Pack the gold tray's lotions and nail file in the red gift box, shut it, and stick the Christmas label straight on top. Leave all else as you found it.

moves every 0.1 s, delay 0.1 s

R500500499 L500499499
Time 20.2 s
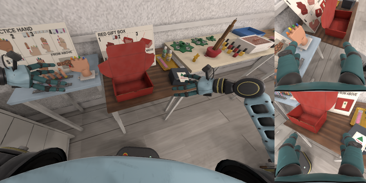C554 R561590329437558552567506574111t519434631i519566631m481566631r481434631e619590234 L413573325553562559566514426112t519566631i519434631m481434631r481566631e389590237 E503554

R500497499 L500497499
R500490499e500491501 L500490499e500491500
R500480499e500482501 L500480499e500482500
R501472499e500474500 L500472499e500474500
R501470499e500471500 L500470499e500471500
R500473499e500471499 L501472499e501472499
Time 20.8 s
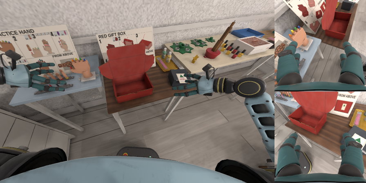C554 R561589328437558552567506574111t519434631i519566631m481566631r481434631e619590234 L412572325553562559566514426112t519566631i519434631m481434631r481566631e389590237 E503554

R500480499e500478499 L501480499e501478498
hold
hold
L500498499
hold
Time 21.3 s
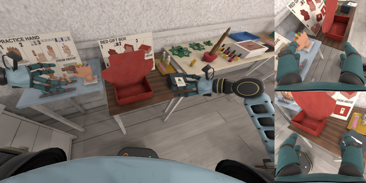C554 R561590329437558552567506574111t519434631i519566631m481566631r481434631e618590234 L413573325553562559566514426112t519566631i519434631m481434631r481566631e389590237 E503554

hold
B500498503
B502492512
B504483526
B506474540
B508465552
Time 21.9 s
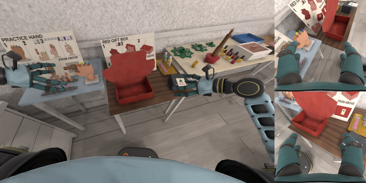C554 R561590329437558552567506574111t519434631i519566631m481566631r481434631e620590234 L413573325553561559566514426112t519566631i519434631m481434631r481566631e391590237 E503554

B511459562
B513454570
B513452574
B513451575
B513452573
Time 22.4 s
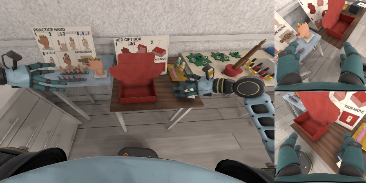C554 R561590329437558552567506574111t519434631i519566631m481566631r481434631e621590238 L413573325553562559566514426112t519566631i519434631m481434631r481566631e391590234 E503554

B512455569
B510460561
B509467550
B506476537
B504485523
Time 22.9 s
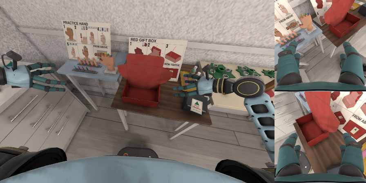C554 R561590329437558552567507574111t519434631i519566631m481566631r481434631e618590236 L412572325552562559566514426112t519566631i519434631m481434631r481566631e389590236 E503554

B501494510
hold
hold
hold
hold
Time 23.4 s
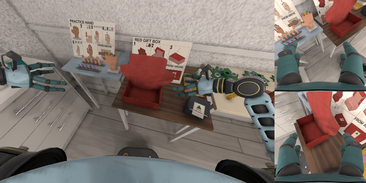C554 R561590328437558552567506574111t519434631i519566631m481566631r481434631e619590234 L413573325553561559566514426112t519566631i519434631m481434631r481566631e390590237 E503554

hold
hold
hold
hold
hold
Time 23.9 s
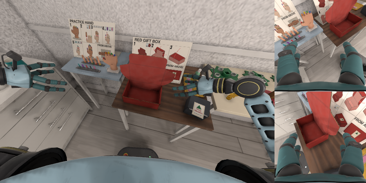C554 R561590329437558552567506574111t519434631i519566631m481566631r481434631e619590234 L413573325553562559566514426112t519566631i519434631m481434631r481566631e389590237 E503554

hold
E490496
E467485
E442474
E429469
E440473
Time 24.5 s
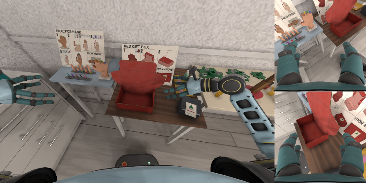C549 R542591336429558539552506585111t519434631i519566631m481566631r481434631e616591254 L397574305541562567579514440112t519566631i519434631m481434631r481566631e391592214 E493549

hold
hold
hold
hold
hold
hold
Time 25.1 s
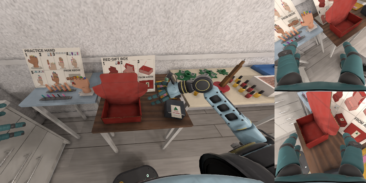C546 R528592340424558530541506591111t519434631i519566631m481566631r481434631e613592268 L388575291532562572586514450112t519566631i519434631m481434631r481566631e394593199 E485546

hold
R506504506501507500500t500512500i500488500m500488500r500512500
R511508514502515500500
R515512520502521499500t500511500i500489500m500489500r500511500
R517513523502524499500t500510499i500490499m500490499r500510499
R518514523502525499500t500511500i500490500m500490500r500510500
R518514524503525499500t500511500i500489500m500489500r500511500
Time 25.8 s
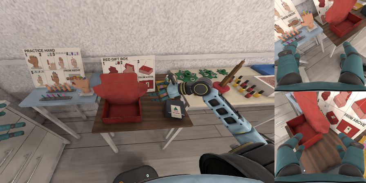C546 R532596346431558544557505582088t519448631i519553632m481553632r481447631e612594265 L388575291532562572586514450112t519566631i519434631m481434631r481566631e394593199 E485546

R518514524503525499500t500504500i500494500m500494500r500506500
R519514524503525499500t500513499i500479499m500479499r500521499
R519513524503525500500t500503500i500495500m500495500r500505500
R519514523503526500500t500514498i500479497m500479497r500521497
R519514523503526499500t500495500i500507500m500507500r500493500
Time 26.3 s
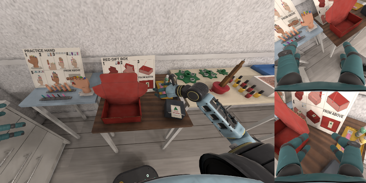C546 R541602357453556568583502555055t519463631i519535631m481535631r481465631e608600262 L388575291532562572586514450112t519566631i519434631m481434631r481566631e394593199 E485546

R519514523503526499500i500508500m500508500r500492500
R519514524503525499500
R519514524503525499500
R519514524503526500500
R518514524503526500500e469518509
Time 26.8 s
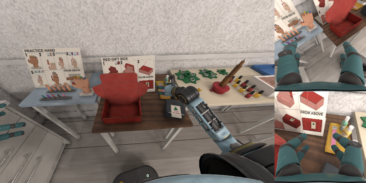C546 R549608368480554582597500524065t519459631i519540631m481540631r481460631e597608263 L388575291532562572586514450112t519566631i519434631m481434631r481566631e394593199 E485546

R518514523503526500500
R518515523503525499500
R518515523503525499500
R518514523503525499500
R518514523503526499500
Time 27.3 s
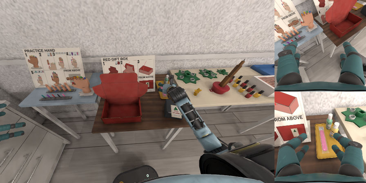C546 R556614377507551586600499492066t519459631i519541631m481541631r481459631e587613267 L389575290532562572586514450112t519566631i519434631m481434631r481566631e394593199 E485546

R518514523504526499500
R518514523503525499500e468501523
R518514523503525499500e471498526
R516513521503523499500
R514511518503520499500
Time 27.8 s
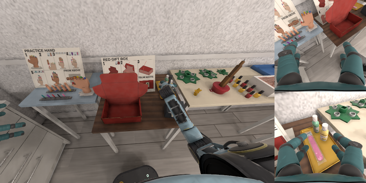C546 R565620387539547579590499455066t519459631i519541631m481541631r481459631e571615277 L389575290532562572586514450112t519566631i519434631m481434631r481566631e394593199 E485546

R510507513502514499500
R506503507501509500500
hold
hold
hold
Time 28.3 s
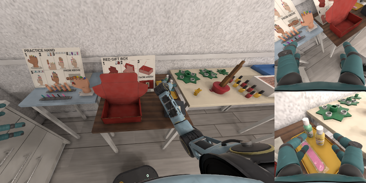C546 R568622391552546572581500441066t519459631i519541631m481541631r481459631e567613282 L389575290532562572586514450112t519566631i519434631m481434631r481566631e394593199 E485546

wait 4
R502499499
hold
hold
R501500499
hold
hold
R503504503t500505500i500495500m500495500r500505500
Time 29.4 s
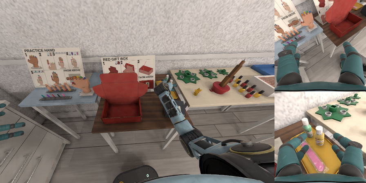C546 R569622391552546572581500441066t519459631i519541631m481541631r481459631e567613282 L389575290532562572586514450112t519566631i519434631m481434631r481566631e394593199 E485546

R505509506
R507513510t500505500r500505500
R508515511t500505500i500495500m500495500r500505500
R509514511t500505500i500495500m500495500r500505500
R509513510t500505500i500495500m500495500r500505500
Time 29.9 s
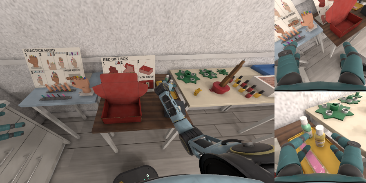C546 R571627395553546572581500441052t519466631i519535631m481534631r481466631e567612284 L389575290532562572586514450112t519566631i519434631m481434631r481566631e394593199 E485546

R509511510t500505500i500495500m500495500r500505500
R509510510t500505500i500495500m500495500r500505500
R508509510t500505500i500495500m500495500r500505500
R507507508t500505500i500495500m500495500r500505500
R505504505t500505500i500495500m500495500r500505500
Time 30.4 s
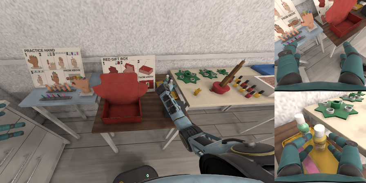C546 R574631400553546572581500441038t519474631i519528631m481528631r481472631e567610286 L389575290532562572586514450112t519566631i519434631m481434631r481566631e394593199 E485546

R503502502t500505500i500494500m500494500r500506500
Rt500505500i500494500m500494500r500506500
Rt500505500i500494500m500494500r500506500
Rt500501499i500498499m500498499r500502499
Rt500504499i500493498m500493498r500507498
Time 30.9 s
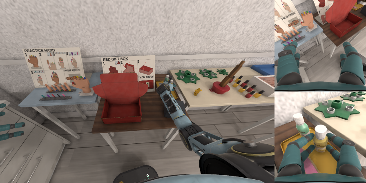C546 R575632400552546572581500441028t519479631i519523632m481523632r481477632e567610287 L389575290532562572586514450112t519566631i519434631m481434631r481566631e394593199 E485546

Rt500507498i500488496m500488496r500512496
Rt500508497i500487495m500486495r500514495
Ri500489496
Rm500487496r500512496
R500494499500498499500t500506498i500492498m500489497r500510497
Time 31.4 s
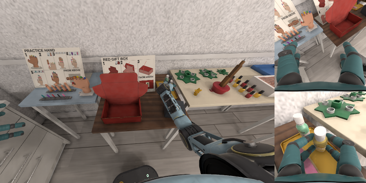C546 R575632400552546572581500441023t519480630i519520630m481521631r481479630e567610287 L389575290532562572586514450112t519566631i519434631m481434631r481566631e394593199 E485546

R499483497499496497500t500505499i500493498m500490497r500509497
R497476494498493493500t500504500i500494499r500507498
R495476491496489489500i500498500m500497500r500502500e517501492
R493480488495485486500i500500501m500499501r500500501
R491485485494483484500m500498500r500501501
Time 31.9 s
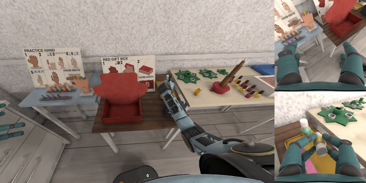C546 R573624398549543576586489451011t519485630i519512629m481515630r481486629e571611284 L389575290532562572586514450112t519566631i519434631m481434631r481566631e394593199 E485546

R489487483494482484500t500503500i500498500m500494499r500504500
R488489482494482484500t500504499i500497499
R486489480494482484500r500504499
R486490479494482483500m500494498
R485490478493482483500
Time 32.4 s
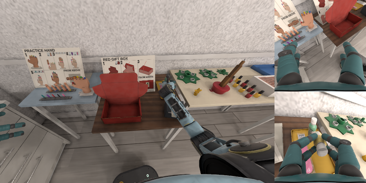C546 R567620391538540583591466475008t519486630i519511629m481515630r481487630e581612278 L389575290532562572586514450112t519566631i519434631m481434631r481566631e394593199 E485546

R484490478493482483500m500493498
R484490477493482484500i500499500e526492490
R483491476494482484500e526491491
R483491476494482484500e526489493
R482491476494482483500
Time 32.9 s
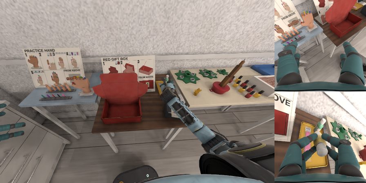C546 R560616382526541588583444501008t519486630i519511629m481514630r481487630e591609274 L389575290532562572586514450112t519566631i519434631m481434631r481566631e394593199 E485546

R482492476494482483500
R482492476494482483500
R482492475494482484500
R482492475494482484500
R481492475494482484500
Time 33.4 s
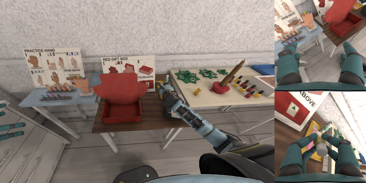C546 R553613373515543589566429523008t519486630i519511629m481514630r481487630e598605272 L389575290532562572586514450112t519566631i519434631m481434631r481566631e394593199 E485546

R481493476494482483500
R481493476494482483500
R481493477494482483500e514483507
R481492477494482484500e512483509
R481493478494482483500
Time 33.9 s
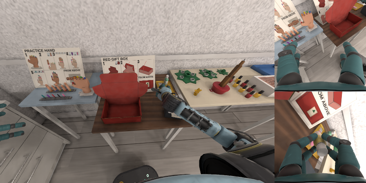C546 R544610363503549587537418545008t519486630i519511629m481514630r481487630e605598273 L389575290532562572586514450112t519566631i519434631m481434631r481566631e394593199 E485546

R480494479495482484500
R480494479495482483500
R479494480495482484500
R478494481495482483500
R478495483495482484500
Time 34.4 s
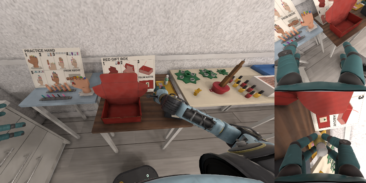C546 R535608354494556583504417556008t519486630i519511629m481514630r481487630e607594278 L389575290532562572586514450112t519566631i519434631m481434631r481566631e394593199 E485546

R477495484495481484500i500500501m500494497
R476496486495481484500
R475495487495481483500
R474496489495482483500i500498499m501494498r501504499
R474496490495482484500
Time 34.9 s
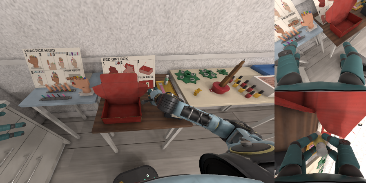C546 R525607349487563576470424558008t519486630i519511630m481514630r481487630e602594285 L389575290532562572586514450112t519566631i519434631m481434631r481566631e394593199 E485546

R473497491495482484500
R473496492495481484500
R473497492495481484500i500500499m501494498
R474497492495481484500
R474498493496481484500
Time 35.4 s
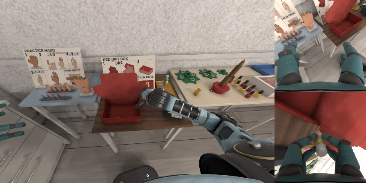C546 R515606346484571569443437553008t519486630i519510629m481514630r481487630e594595292 L389575290532562572586514450112t519566631i519434631m481434631r481566631e394593199 E485546

R474498493496482484500
R473498494496482484500
R473498494496482484500
R474498495496481484500i500500501m501493497r501504498
R475499495495481484500
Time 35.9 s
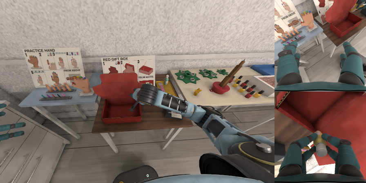C546 R503606343486579559417458536008t519486629i519511629m481514630r481488630e580593302 L389575290532562572586514450112t519566631i519434631m481434631r481566631e394593199 E485546

R475500495495481484500
R476500495496481484500
R477501495496481484500
R478501496496481484500
R478503496496482484500
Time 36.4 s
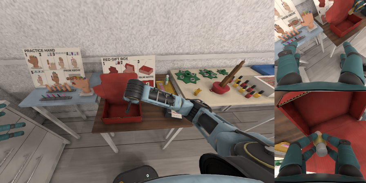C546 R493607341490586551403481514008t519486629i519511629m481514630r481488629e569589308 L389575290532562572586514450112t519566631i519434631m481434631r481566631e394593199 E485546

R477507496496482484500
R472516496497484486500
R465528496498488490500
R459540496499492494500
R456548496
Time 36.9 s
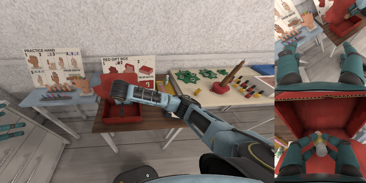C546 R482613340497589546400499495008t519486629i519511629m481514630r481488629e559586310 L389575290532562572586514450112t519566631i519434631m481434631r481566631e394593199 E485546

R461549496
R472547496
R483542497
R493536498
R498528498t499503499m501494498r501503499
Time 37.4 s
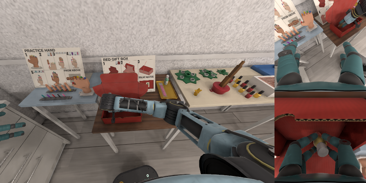C546 R469632339497589546400501492008t519487629i519511630m481514629r481489629e547590306 L389575290532562572586514450112t519566631i519434631m481434631r481566631e395593199 E485546

Ri501498499m501494498r501502499
Rt499502500m501493498r501505499
Ri501495498m501493498r501508498
R502508501
hold
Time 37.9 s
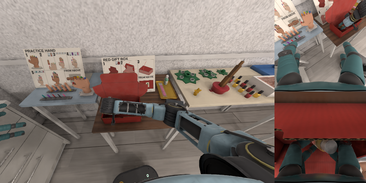C545 R468636340497588547400501492011t519486630i519514630m481515630r481482630e546592306 L389575291532561572586514450112t519566631i519434631m481434631r481566631e394593200 E485546

Rt500502500i500497499m500495499r500507499
Rt500501500i500499500m500498500r500502500
R502506502t500499500i500501500m500501500r500499500
Rt500497500i500503500m500503500r500497500
R502503501t500495500i500505500m500504500r500496500
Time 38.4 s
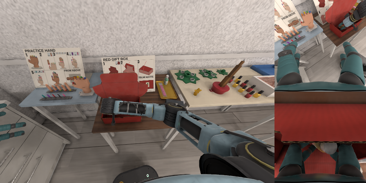C546 R468637340497589546400501492014t519485630i519515630m481518630r481479631e546592305 L389575291532562572586514450112t519566631i519434631m481434631r481566631e394593199 E485546

R502499499t500480500i500520500m500518500r500484500
R502497498t500477500i500528499m500523500r500476499
R502496499t500483501i500522500m500517501
R502495499t500492500i500510500r500493500
R501491500i500501500r500501500e499494504
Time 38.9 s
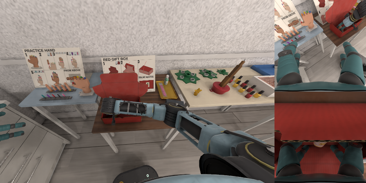C546 R469636339497589546400500492062t519462631i519541631m481538631r481457630e547592305 L389575290532561572586514450112t519566631i519434631m481434631r481566631e394593199 E485546

R502484500499501501500t500499500r500504501
R504471500498503503500i500498500
R509460500497506506500
R515458500495510509500
R521462501493514513500
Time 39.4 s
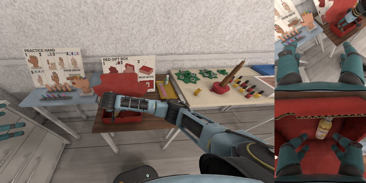C546 R471625339494590543400494498062t519461631i519539631m481539631r481461631e549589307 L389575290532561572586514450112t519566631i519434631m481434631r481566631e395593199 E485546

R526465501492516515500
R530467501491517516500
R534467501491517515500
R536467501491518515500
R538467501491518515500
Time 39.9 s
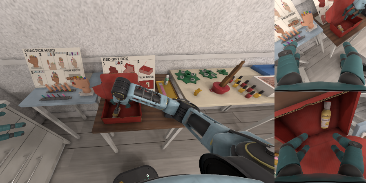C546 R482611339483592535406475522062t519461631i519539631m481539631r481461631e560591307 L389575290532561572586514450112t519566631i519434631m481434631r481566631e394593199 E485546

R539467502492518516500e535499498
R540468502492518516500e541491501
R540469502492518516500e546485501
R540470502492518516500e544487497
R540472503492518516500
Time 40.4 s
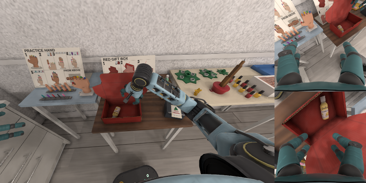C546 R495600340472591531420460545062t519461631i519539631m481539631r481461631e573589307 L389575290532561572586514450112t519566631i519434631m481434631r481566631e394593199 E485546

R539474505493519516500
R539477508493519515500
R539481511493519515500
R538486514494519515500
R537491518494519515500
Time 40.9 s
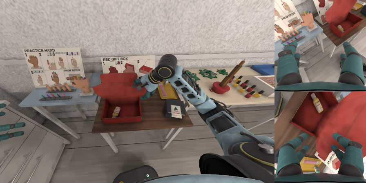C546 R510590343460586531445450567062t519461631i519539631m481539631r481461631e587588302 L389575290532561572586514450112t519566631i519434631m481434631r481566631e394593199 E485546

R535495522495519515500
R534499525495519515500
R533503527495519515500
R533506528495519515500
R532509529496519515500
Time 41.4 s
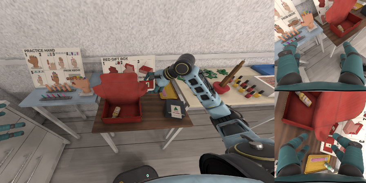C546 R525589354450578537479448583062t519461631i519539631m481539631r481461631e598591292 L389575290532561572586514450112t519566631i519434631m481434631r481566631e394593199 E485546

R532511529497520515500
R531513529497520515500
R531515529497520515500
R530516529497520515500
R530517529498520515500
